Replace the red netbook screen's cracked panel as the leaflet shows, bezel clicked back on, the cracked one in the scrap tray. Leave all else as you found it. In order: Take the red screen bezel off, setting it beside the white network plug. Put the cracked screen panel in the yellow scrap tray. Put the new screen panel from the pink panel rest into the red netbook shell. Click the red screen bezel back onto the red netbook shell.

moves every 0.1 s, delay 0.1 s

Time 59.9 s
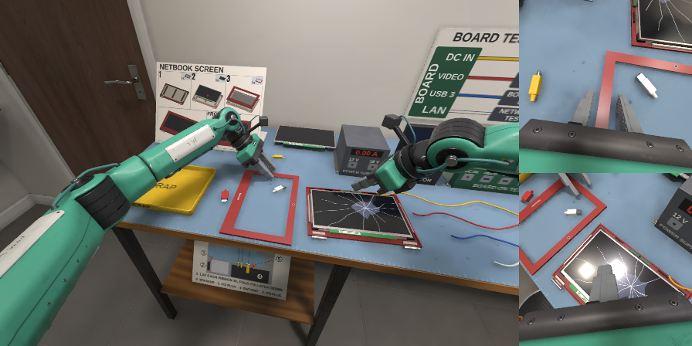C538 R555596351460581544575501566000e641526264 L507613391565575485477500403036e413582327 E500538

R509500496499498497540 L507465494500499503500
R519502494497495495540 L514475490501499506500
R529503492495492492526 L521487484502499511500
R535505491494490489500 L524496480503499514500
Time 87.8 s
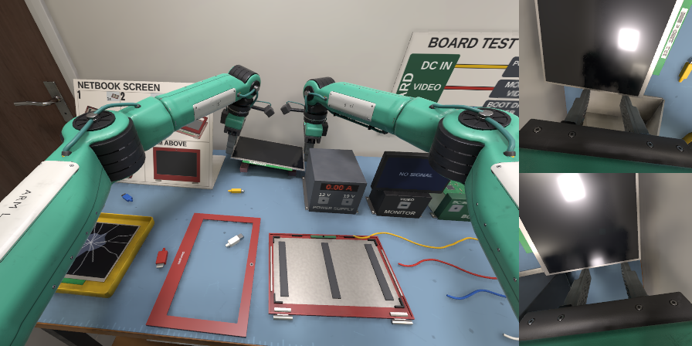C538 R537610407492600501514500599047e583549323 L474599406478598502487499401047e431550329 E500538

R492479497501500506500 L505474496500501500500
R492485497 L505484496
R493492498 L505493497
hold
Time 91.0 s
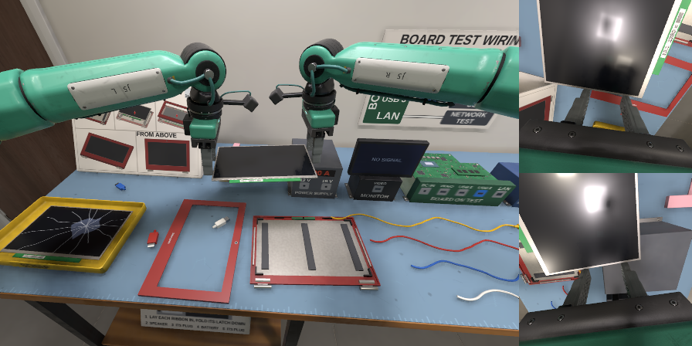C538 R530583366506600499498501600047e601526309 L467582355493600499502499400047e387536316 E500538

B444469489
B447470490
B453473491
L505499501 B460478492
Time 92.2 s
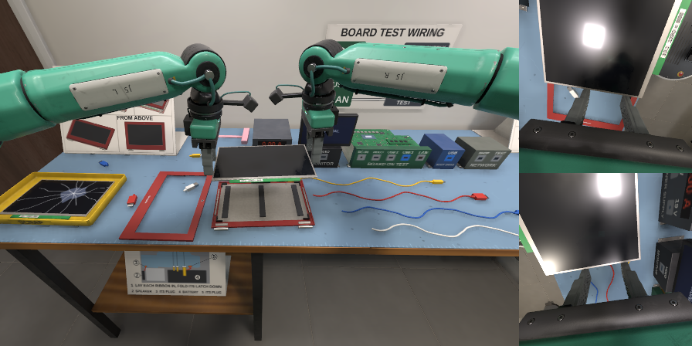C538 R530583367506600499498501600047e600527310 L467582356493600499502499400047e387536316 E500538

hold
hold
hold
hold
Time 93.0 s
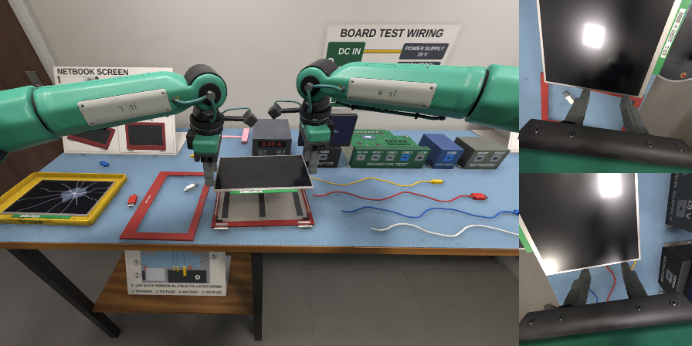C538 R530598367506600499498501600047e601533312 L466597356493600499502499400047e386543317 E500538

R493537498 L505537498
R493529497e497515506 L505529498
R493523498e496511505 L506523498
R494518499e497509504 L506518499
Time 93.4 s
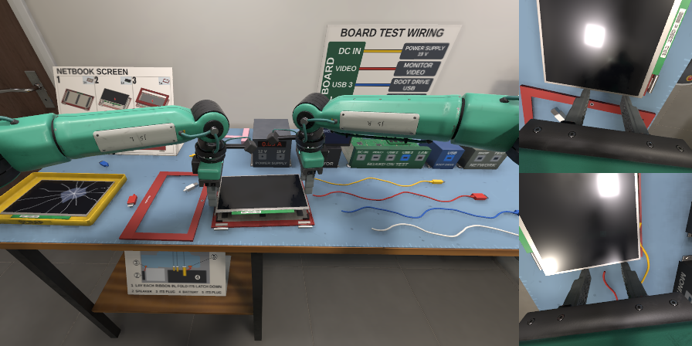C538 R529612367507600500498500600047e601539314 L466610356493600499502499400047e385550318 E500538

R494510498 L506510499501501498500
hold
R494498498
hold
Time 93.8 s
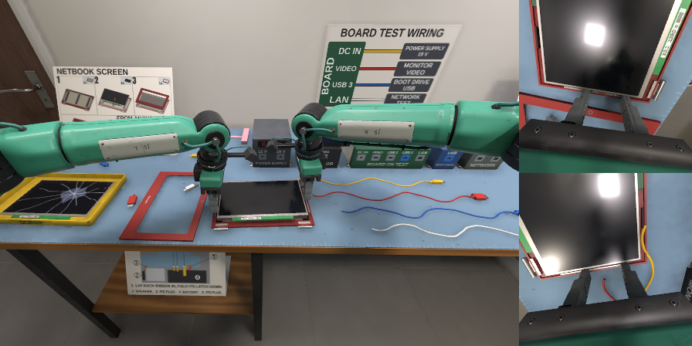C538 R529615367507600500498500600047e601540314 L466614356493600499502499400047e385551319 E500538

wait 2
R494499498501501503500 L506499499
R494500498
R495500498 L507499500501502498500
hold
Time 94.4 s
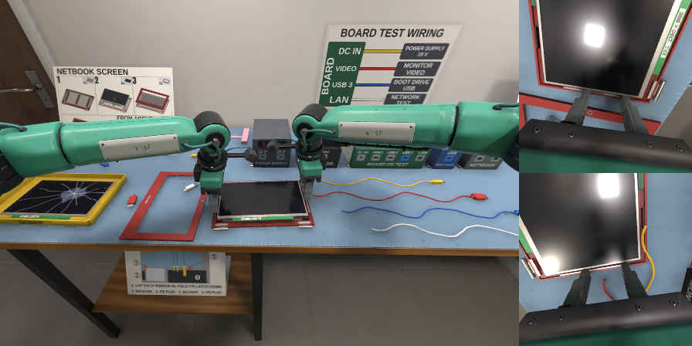C538 R529616367506600501498499600047e601541314 L466614356493600499502500400047e386552319 E500538

L506498499501501498500
hold
hold
R494498497 L506498499
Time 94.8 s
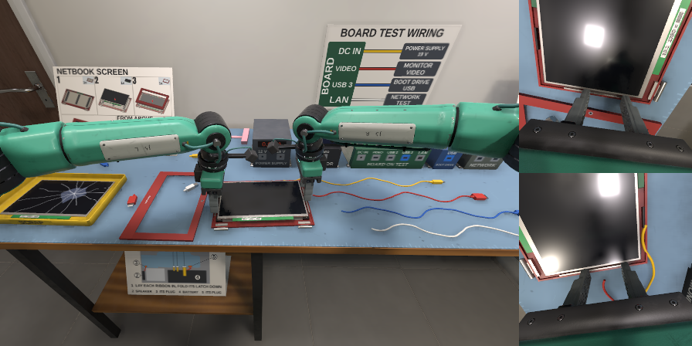C538 R530616367506600501498499600047e601541314 L466614357492600500502500400047e386552319 E500538

R494499497 L506499500501502497500
R494499497500502502500 L505500500
R494499498 L505500499
R496499498 L504499498
R498499498 L502498498
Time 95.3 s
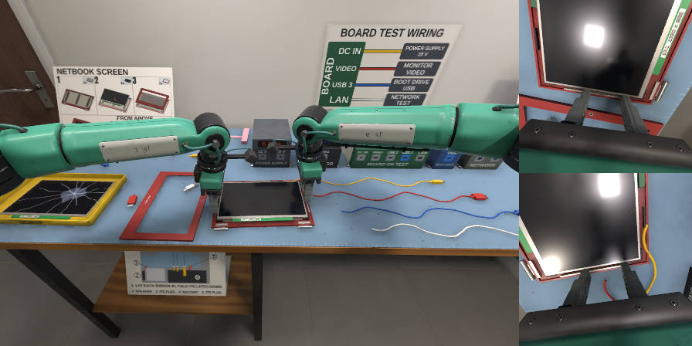C538 R530617367506600501499499600047e601541314 L466615357493600500501500400047e385552318 E500538

R500498499 L500498499
R501498499 L499498499
hold
R501499499500500501500 L499499499
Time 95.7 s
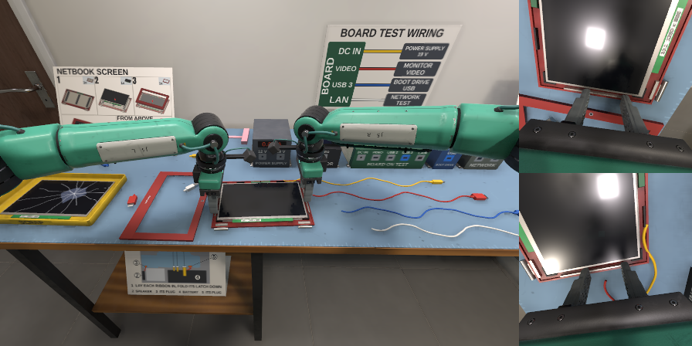C538 R530616367505600501499499600047e602541314 L466615357495600501500501400047e384552318 E500538

hold
hold
R500483498 L500483499
R500468498500501500460 L499468499500500500489e501484498
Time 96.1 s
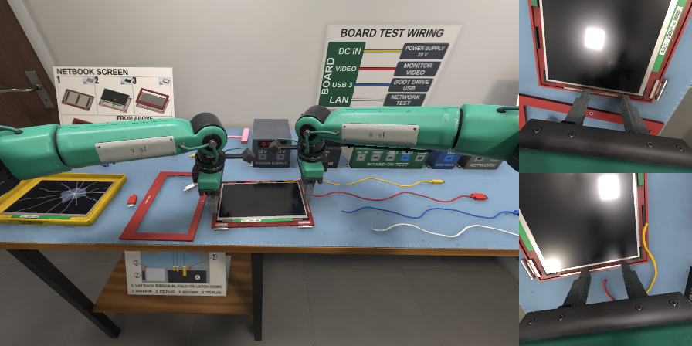C538 R530616367504600501499499600047e603541313 L466615357495600501500501400047e384552318 E500538

R500465498501503502460 L497466502500500498500e498483496
R499475498502506504463 L493476506500500496500e494492495
R498485498503509506500 L487487512500500493500e486503492
R498493498504512508500 L483495515500501491500
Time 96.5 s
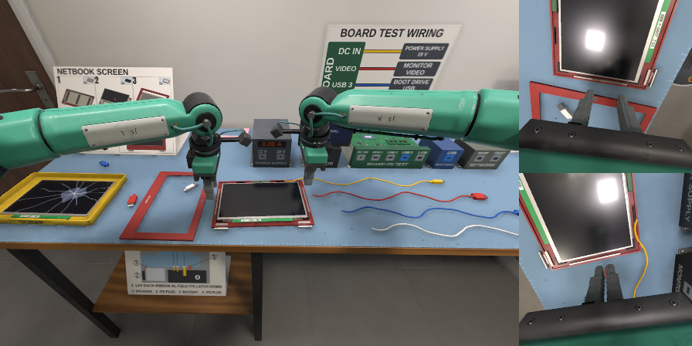C538 R530604367500600503506497600000e605536311 L464602359499600501500501400036e380547315 E500538

R498497497505514509500 L481500516500501490500
R498497497505514510500 L481500516500501490500
R498497497505514510500 L481500516500500490500
R499497498505514510500 L481501516500500490500
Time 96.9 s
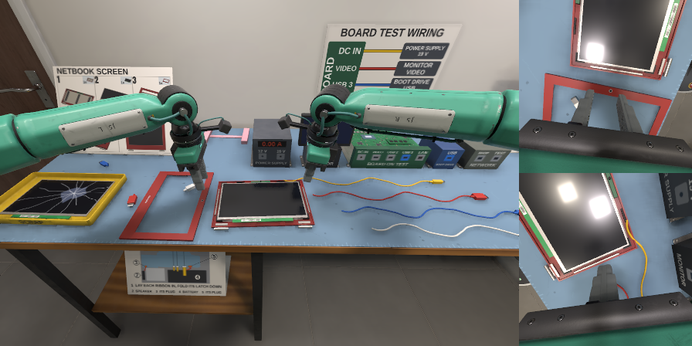C538 R529602366488599511526492596000e612538307 L456602366513599500499500400036e372552311 E500538

R499498498505514510500 L482500516500501490500
R498498497505514510500e513501491 L481500517500501490500
R498497497505514510500 L481499517500501489500
R499496498505514510500 L481500516500501489500
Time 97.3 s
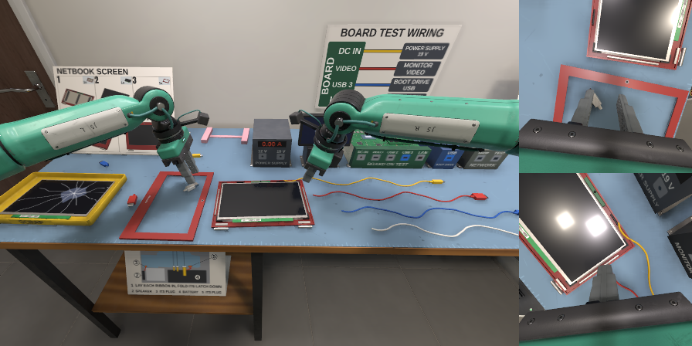C538 R528602365478595522546490588000e618538302 L448603374528596499498500400036e367557307 E500538

R499496498505514510500 L481500517500500490500
R499497498505514510500 L481500517500500490500
R499497498505514510500 L481500516500501490500
R500497498505515510500 L480500516500501490500
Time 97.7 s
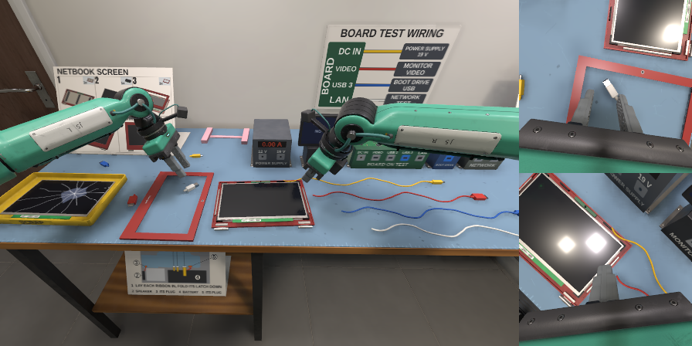C538 R527601365471590534565492576000e624540298 L440603381542591498497499400036e364562305 E500538

R499496498505514509500 L482499516500501490500
R500496498505514509500 L482499516500500490500
R500496498505514510500 L482499516500500490500
R500497498505513510500e506504495 L482499515500500491500
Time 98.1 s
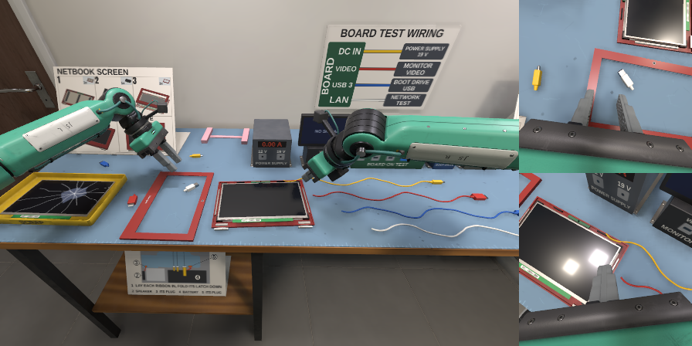C538 R527600364468582547580497560000e627542295 L432603388555583497496499400036e365566305 E500538

R500498498503508506500 L489499510500500494500
R500498498501503502500
hold
hold
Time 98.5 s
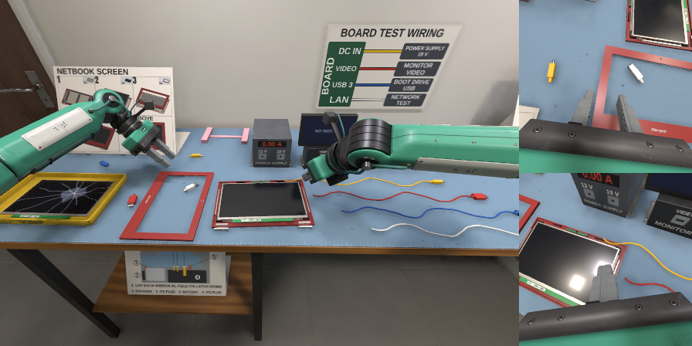C538 R527599364467578553586501552000e628542294 L428603392561579496496499400036e365567305 E500538

hold
hold
R500500500
R501501500 L501498499
hold
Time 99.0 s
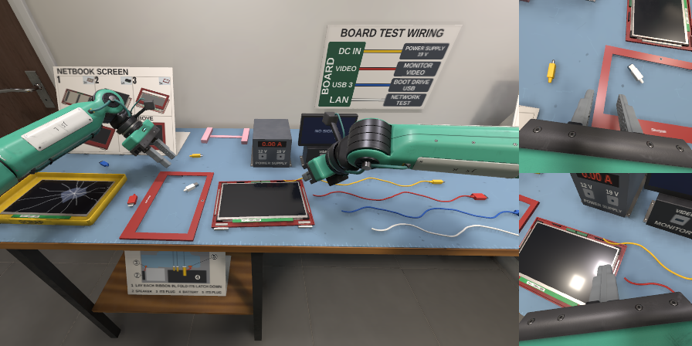C538 R527599364467578553586501552000e628542294 L429603392561579497496499400036e365567305 E500538

hold
hold
L511508500500501499500
L521516500
L524520500501501499500
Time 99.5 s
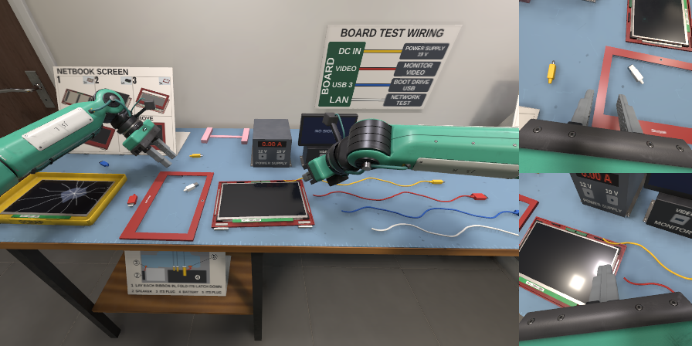C538 R528599364467578553586501552000e628543295 L431605392562579496495499400036e367569307 E500538

L520518500
L512515500500500499500
L505513499500500499500
L501508499
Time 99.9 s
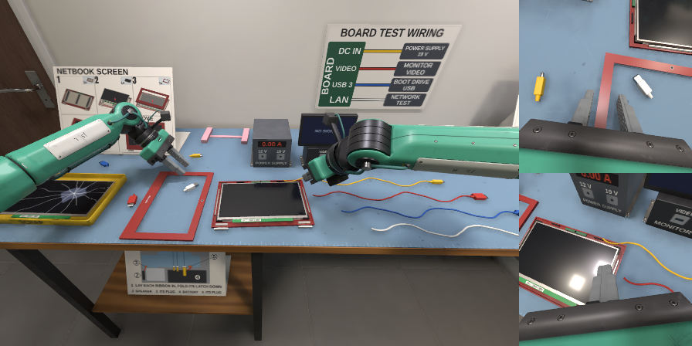C538 R527599364467578553586501552000e628542294 L438613393562578496494499400036e369573308 E500538

hold
hold
L501499499500500500464
R500499499 L501499499
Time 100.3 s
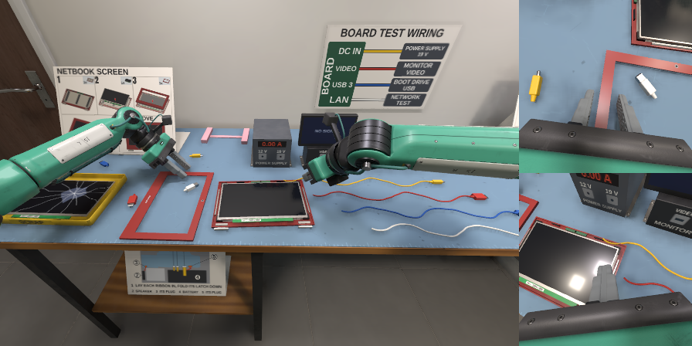C538 R527599364467578553586501552000e628542294 L438614393563578496494500400028e369573308 E500538

hold
hold
L500497499
L500490499e502494502
L500482499e502489503
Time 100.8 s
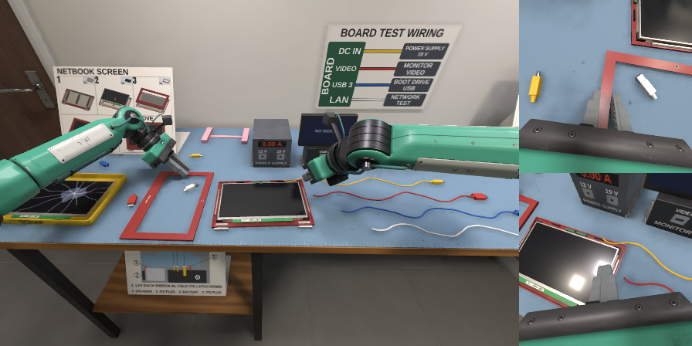C538 R527599364467578553586501552000e628542294 L438614393563578496494500400017e369572308 E500538

L500477499
L500479499
L500485499
hold
